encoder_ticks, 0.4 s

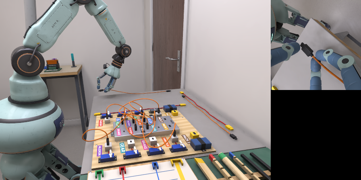R joints -24 29 111 7 60 15, 283 183 49, -48 -4 -88, 87 7 -48, 21, tips 0 -38 146, 7 4 147, -8 4 147. Torso joints 270. Base. Camera 302 -831 367, 15 94 -31, 98 -17 -4
1771,2383,3308,2132,2728,2219,21,0,-38,146,7,4,147,-8,4,147,270,0,0,2048

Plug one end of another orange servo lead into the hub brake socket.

1772,2383,3309,2132,2727,2219,10,0,-26,150,5,4,146,-6,5,146,270,0,0,2048
